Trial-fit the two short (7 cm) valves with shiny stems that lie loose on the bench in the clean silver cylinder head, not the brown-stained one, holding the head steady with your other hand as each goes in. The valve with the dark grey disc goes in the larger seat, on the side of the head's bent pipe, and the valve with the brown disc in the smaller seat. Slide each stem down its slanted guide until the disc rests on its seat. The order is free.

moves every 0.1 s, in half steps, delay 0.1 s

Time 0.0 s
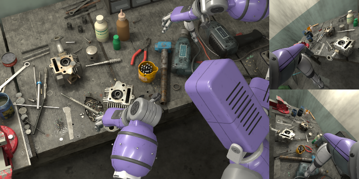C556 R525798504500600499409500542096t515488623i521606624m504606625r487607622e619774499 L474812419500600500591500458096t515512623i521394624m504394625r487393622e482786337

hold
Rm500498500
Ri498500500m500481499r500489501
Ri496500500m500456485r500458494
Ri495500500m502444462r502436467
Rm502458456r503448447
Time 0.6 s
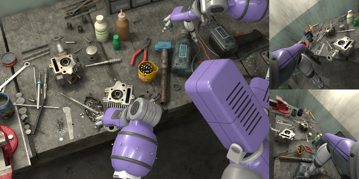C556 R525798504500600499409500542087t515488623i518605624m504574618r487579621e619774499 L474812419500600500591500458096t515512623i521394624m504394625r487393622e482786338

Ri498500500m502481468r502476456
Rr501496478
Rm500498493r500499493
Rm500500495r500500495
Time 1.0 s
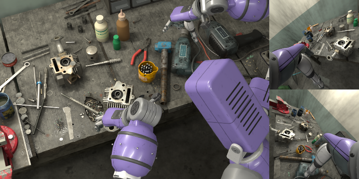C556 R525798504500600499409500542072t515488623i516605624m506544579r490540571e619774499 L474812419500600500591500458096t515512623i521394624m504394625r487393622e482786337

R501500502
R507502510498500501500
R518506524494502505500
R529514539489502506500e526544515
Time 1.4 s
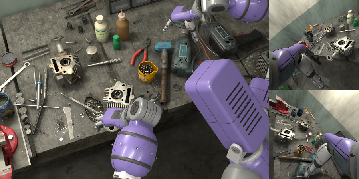C556 R526798505499600498409500542072t515488623i516605624m506544574r490540566e619775499 L474812419500600500591500458096t515512623i521394624m504394625r487393622e482786338

R534522549485500506500e529558519
R535534554480498510500e528576524
R530548550478492511500e517594530
R516562538476486511500e503602530
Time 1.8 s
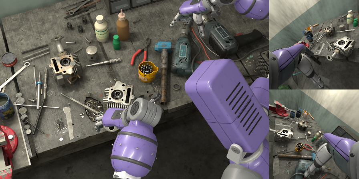C556 R533804515492599486409499542072t515488623i516605624m506544574r490540566e625788504 L474812419500600500591500458096t515512623i521394624m504394625r487393622e482786337

R498572524476480511500e485610531
R478574507477472509500e466608528
R455570486480466510500e443600527
R440564470484462509500e427584522
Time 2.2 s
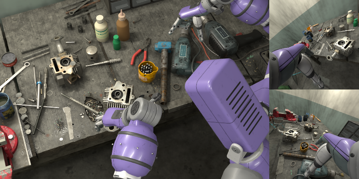C556 R531818518488594467403497526072t515488623i516605624m506544574r490540566e622811510 L474812419500600500591500458096t515512623i521394624m504394625r487393622e482786337

R429550451490458510500e417572516
R428536444494458509500e416554510
R432524441496460508500e415538506
R442514446499466506500e427524502
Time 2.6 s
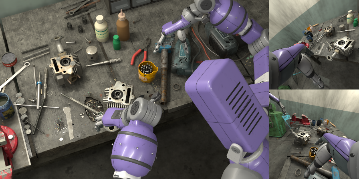C556 R516828507494591458401491495072t515488623i516605624m506544574r490540566e605826514 L474812419500600500591500458096t515512623i521394624m504394625r487393622e482786338

R457506455501476504500e447514499
R472502469501484504500e464508499
R486500485500492503500e484502499
hold
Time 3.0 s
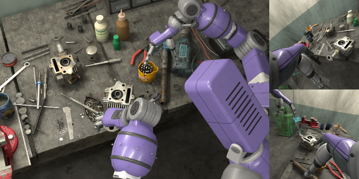C556 R508829499498591458403488479072t515488623i516605624m506544574r490540566e593830514 L474812419500600500591500458096t515512623i521394624m504394625r487393622e482786338

hold
hold
hold
R493506490507498500500t500503501i500498501 L493512508507512500500t500498501i500502501m500503500r500503500
R489510481514494499500t500508501i499492501 L486526515514524499500t500492501i500508501m500508500r500508500
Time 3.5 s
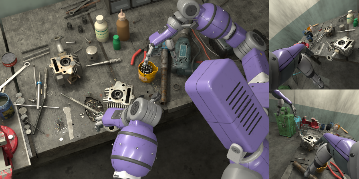C556 R508829499498591458403488479072t515488623i516605624m506544574r490540566e592830514 L474812420500600500590500457096t515512623i521394624m504394625r487393622e482786337

R484512475517492500500t500511501i500489501 L480532517519530499500t500489501i500511501m500512500r500512500
R484512475517492500500t500512501i500488501 L480532517520530500500t500488500i500513500m500512500r500512500
R485512476517492500500t500512500i500487500 L481530519520530500500t500488500i500511500m500512500r500512500
R485512476517492500500t500512500i500487500 L481530519519530499500t500487500i500512500m500512500r500512500
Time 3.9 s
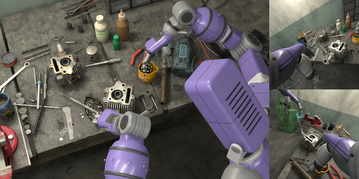C556 R505832494500595469404491472053t515500625i515592625m506544574r490540566e588830514 L470819424502599513579507439077t515499624i521408625m504407625r488407622e480795331

R485514476517492500500t500511500i500488500 L481532519519530499500t500495500i500502500m500501500r500506500
R486514478517492500500t500512500i500488500 L481534519519530499500t500486500i500507500m500503500r500506500
R489514478517492500500t500511500i500488500 L483532520520528497500t500497500i500503500m500504500
R489516481517492500500t500509500i500488500 L483532520520528497500t500492500i500505500m500504500
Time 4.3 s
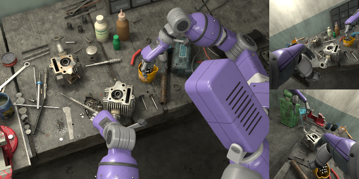C556 R502835489502598482406496465031t515514625i515577625m506544574r490540566e584831513 L466826428507597525564515425057t515487624i521416626m504413625r488416622e480805326

R490522483514494499500t500509500i500495500 L481532519519530499500t501483497i500511499m500508499
R491522484513494500500t500508500i500495500 L483532517519530499500t500502500i500501500m500502500
R493524488t500506498i500492498m500500499r500500499 L486532518519528499500i500498500
R494526492t500501500i500498500m501500500r500500499 L489534518517524500500
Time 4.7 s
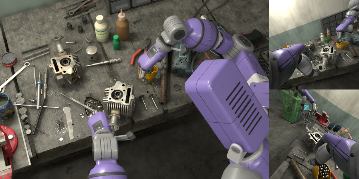C556 R500839486503600492408500461016t515525625i515568626m506544574r490540566e581832512 L463832433515592536547525415043t516479624i521423625m504420625r488418622e480814324

R495528494t500503499i500497499m501500500 L493534518510514500500
R496530495t501511498i501491498m500500498r500500498 L497534517
R499532498t500501500i499500500m499500501r500500501 L502534516e497508510
R500532500t500505499i500495499m499500499r500500499 L506534515e497508510
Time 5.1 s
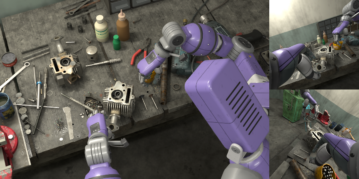C556 R499846485503600492408500461005t516532623i516560624m507544573r490540565e581834512 L462839437519590540540530413053t515487624i521419625m504419625r488418622e479821326

R500532500t499494502i499507502m500500502r500500501 L507532517501500502500e499512506
R500534500r500500501 L508532514e499510508
R500534500m500500501 L504520509e499506506
R500532500
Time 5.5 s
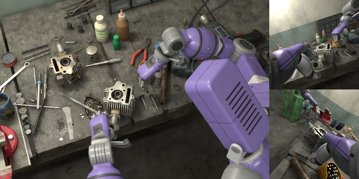C556 R499853485503600492408500461012t515528625i515565625m506544574r490540566e584837512 L463846440518590540539531413053t515487624i521419625m504419625r488418622e479823327

R500518500
hold
R500500500
hold
R500502500 Lt500497500i500503500m500503500r500503500
R500512497 L502498499t500495500i500505500m500505500r500505500
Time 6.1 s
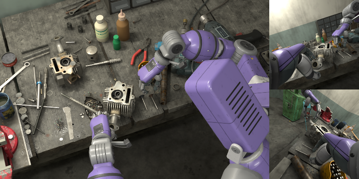C556 R499856485503600492408500461013t515527625i515566626m506544574r490540566e585838511 L463846440518590540539531413053t515487624i521419625m504419625r488418622e479823327

R500522493 Lt500495500i500505500m500505500r500505500
R498526494 L502498499t500495500i500505500m500505500r500505500
R499524498 Lt500496500i500505500m500505500r500505500
R500518500 Lt500496500i500505500m500505500r500505500
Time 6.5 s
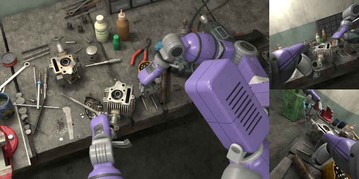C556 R499860484503600492408500461013t515527625i515566626m506544574r490540566e586840511 L464846440518590540539531413043t515482624i521424625m504424625r488423622e479823327

R500510500 Lt500496500i500505500m500505500r500505500
R500506500 Lt500496500i500505500m500505500r500505500
Lt500496500i500505500m500505500r500505500
Lt500501500i500505500m500505500r500505500
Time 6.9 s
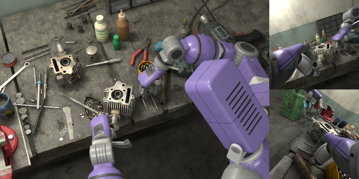C556 R499862484503600492408500461013t515527625i515566626m506544574r490540566e587841511 L464846440518590540539531413033t515479625i521431625m504431625r488430622e479823327

Li500505500m500505500r500505500
Rt500505500i500496500 Lt500496499i500501499m500501499r500506500
Rt500507500i500494500 Lt500490499i500503499m500501499
Rt500507500i500494500 Lt501488498i500504499m500501499
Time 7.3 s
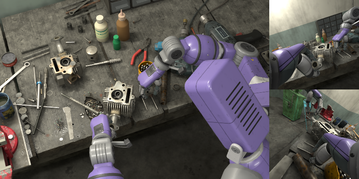C556 R499863484503600492408500461012t515527625i515565626m506544574r490540566e587841511 L464846440518590540539531413030t515479625i521434626m504435626r488436622e479823327

Rt500506500i501494500 Lt501490498i500505499m500502499
Rt501505498i501495498m500500499r500500499 Lt501490498i500507498m500504499r500501500
Rt501506498i501494498m500500497r500500497
Lt501490498
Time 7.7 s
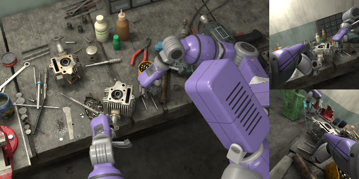C556 R499862484503600492408500461006t515532625i516562626m506544574r490540566e587841511 L464846440518590540539531413027t515476624i521434625m504434625r488439622e479823327

Rm500500497r500500497 Lt501489498
Rm500500497r500501498
hold
Lt502488498
Rm500500499r500500499 L500498500
Li499507498
hold
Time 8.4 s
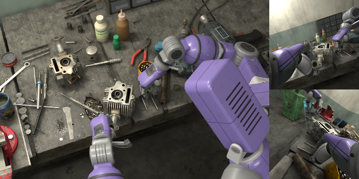C556 R499863484503600492408500461006t515532625i516561626m506544569r490541561e587841511 L464846440518590540539531413026t515476625i521435625m504435625r488439622e479823327

Lt502487497
Lm500503499
hold
Rm500500499r500499500 Lt502486497
Rt500504499i500496499
hold
Rr500499500
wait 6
R502492499500498500500
R502480499501496502500
R504464499504488509500
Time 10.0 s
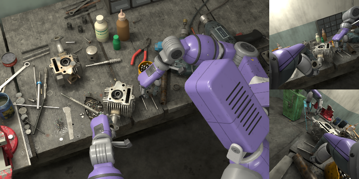C556 R499862484503600492408500460007t515531625i515562626m506544568r490539561e587840511 L464846440518590540539531413026t514476624i521435625m504435625r488439622e479823327

R506450501505480516500
R507446502504476519500
R503448500504474519500
R496454495504472519500
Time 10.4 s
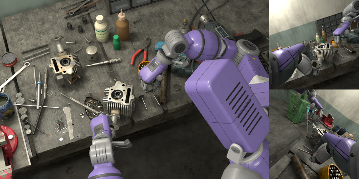C556 R499853484494600495414492449007t515531625i515562626m506544568r490539561e587838512 L464846440518590540539531413026t514476624i521435625m504435625r488439622e479823327

R490460493505472521500
R486466495505472521500
R486466495505470521500 Lt504486497
R488466494505470521500e482496499
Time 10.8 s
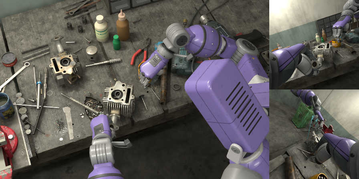C556 R497844483480598496428483433007t515531625i515562626m506544568r490539561e585838512 L464846440518590540539531413026t514476624i521435625m504435625r488439622e479823327

R488464494505472521500e482494499
R486466495505472521500
R485466494505472521500
R485468494505472521500
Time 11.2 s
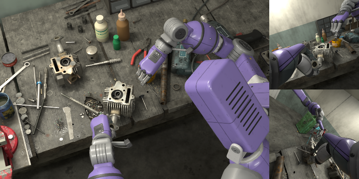C556 R494836482466594495447476418007t515531625i515562626m506544568r490539561e581837511 L464846440518590540539531413026t515476624i521435625m504435625r488439622e479823327

R485472494505472521500
R484476495505472521500
R481480494505472521500
R480482493507472522500
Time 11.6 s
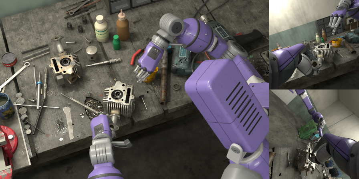C556 R490830481453588490470473409007t515531625i515562626m506544568r490539561e575837510 L464846440518590540539531413026t515476624i521435625m504436625r488439622e479823327

R480486493507472522500
R480490493505472521500
R477496492505472521500
R474498492505472521500
